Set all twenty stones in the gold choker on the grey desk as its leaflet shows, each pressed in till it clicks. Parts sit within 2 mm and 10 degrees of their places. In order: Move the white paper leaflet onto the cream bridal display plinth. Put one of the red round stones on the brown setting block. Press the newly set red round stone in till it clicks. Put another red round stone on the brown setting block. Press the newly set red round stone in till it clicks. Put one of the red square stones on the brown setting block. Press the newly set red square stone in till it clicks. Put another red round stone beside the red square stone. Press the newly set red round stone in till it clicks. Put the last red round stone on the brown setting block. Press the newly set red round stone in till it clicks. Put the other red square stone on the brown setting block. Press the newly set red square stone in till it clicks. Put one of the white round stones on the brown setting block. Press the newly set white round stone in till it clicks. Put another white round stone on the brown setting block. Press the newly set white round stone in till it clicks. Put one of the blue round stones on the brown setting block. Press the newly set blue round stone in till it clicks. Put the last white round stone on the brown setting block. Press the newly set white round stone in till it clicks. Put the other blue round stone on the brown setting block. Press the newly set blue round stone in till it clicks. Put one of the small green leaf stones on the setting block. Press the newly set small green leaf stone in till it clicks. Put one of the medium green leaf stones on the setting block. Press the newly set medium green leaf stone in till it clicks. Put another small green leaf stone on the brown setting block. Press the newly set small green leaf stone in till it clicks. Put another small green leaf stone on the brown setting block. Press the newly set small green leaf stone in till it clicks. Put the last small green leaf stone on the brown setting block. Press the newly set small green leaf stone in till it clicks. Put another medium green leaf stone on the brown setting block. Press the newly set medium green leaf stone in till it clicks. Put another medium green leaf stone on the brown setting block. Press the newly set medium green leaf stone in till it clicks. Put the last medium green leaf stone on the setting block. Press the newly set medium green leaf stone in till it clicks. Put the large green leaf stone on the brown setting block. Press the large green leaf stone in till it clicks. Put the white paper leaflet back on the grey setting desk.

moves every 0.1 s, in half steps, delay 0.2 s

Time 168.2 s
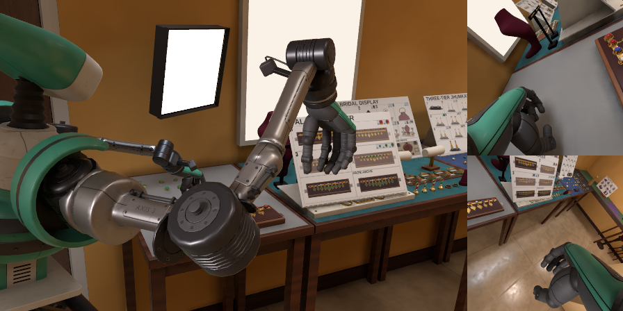C518 R544566438487598488570518569036t515521624i521572625m504572625r488573622l473575609e499565369 L468646574505600506436508423013t517473607i518433608m507457574r490460566l479461560e364591563

L390506560500512500500
L391502559498512501500
L390504558498510501500
L398506554500510500500
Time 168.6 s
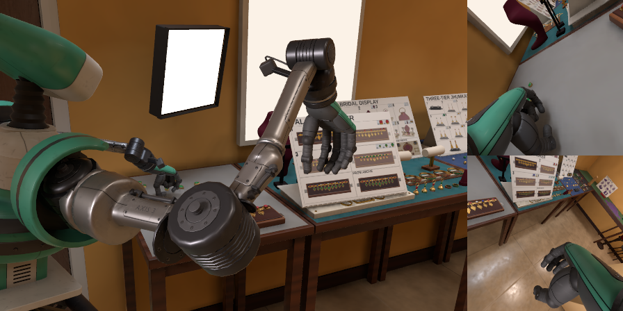C518 R544566438487598488570518569036t515521624i521572625m504572625r488573622l473575609e499565369 L445648585505600506430508429013t517473607i517433608m507457574r490460566l479461560e340585560

L407508550500510500500
L431506536
L454506523498504501500
L480504510
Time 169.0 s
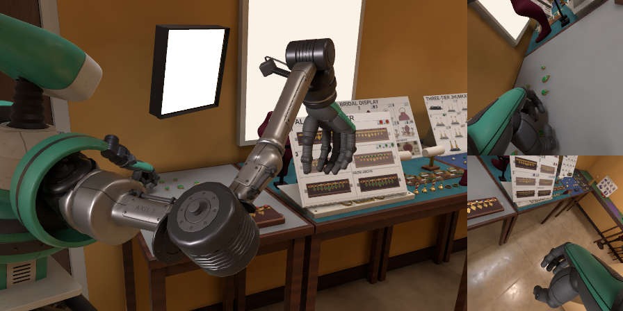C518 R544566438487598488570518569036t515521624i521572625m504572625r488573622l473575609e499565369 L426649594506600506426508433013t517473607i517433608m507457574r490460566l479461560e325580554

hold
hold
hold
hold
L500508500
